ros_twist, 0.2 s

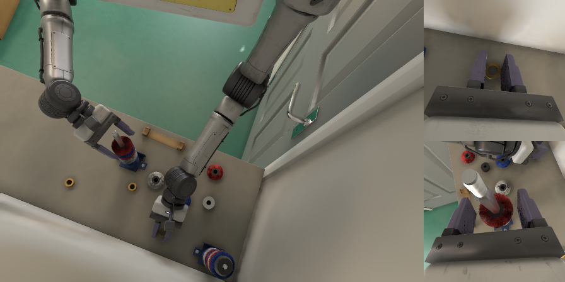R 244 -125 181, 33 77 -55, 92 -40 0, 67. L 461 13 32, 81 -21 -55, -25 -97 0, 25. Base. Camera 459 55 841, -36 9 -93, -9 99 13

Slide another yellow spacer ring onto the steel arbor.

right_twist: {linear: {x: -0.038, y: -0.098, z: 0.017}, angular: {x: 0.00, y: 0.00, z: 0.00}}
right_gripper: {position: 0.067}
left_twist: {linear: {x: -0.051, y: -0.034, z: 0.129}, angular: {x: 0.00, y: 0.00, z: -0.08}}
left_gripper: {position: 0.023}
cmd_vel: {linear: {x: 0.000, y: 0.000}, angular: {z: 0.00}}
